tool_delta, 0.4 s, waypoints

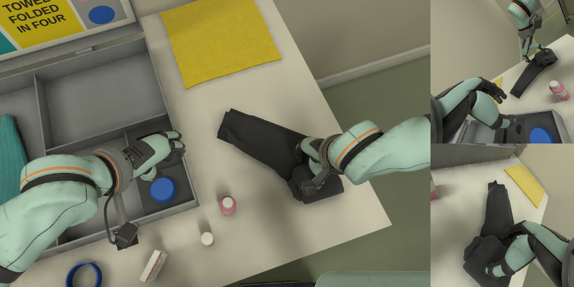R 161 623 185, 9 95 -29, -30 30 91, 55, tips 12 6 104, 18 73 105, 3 73 105. L -102 504 166, 9 99 11, -63 15 -76, 35, tips 12 -15 104, 18 -63 106, 3 -63 105. Base. Camera 666, -4 93 37, 100 5 0

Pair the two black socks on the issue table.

R500497502500500500511t500495500i500505500m500505500 L501500500 B500500500
